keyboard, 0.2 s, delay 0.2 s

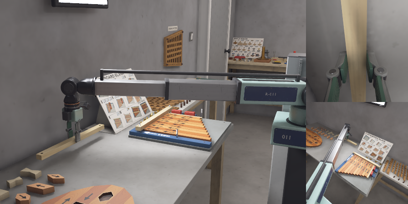R -343 516 1346, 0 100 0, 89 0 -46, 27. Base. Camera 1440, 0 26 97, 100 0 0

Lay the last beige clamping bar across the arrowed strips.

> d50 r7 w23 x10
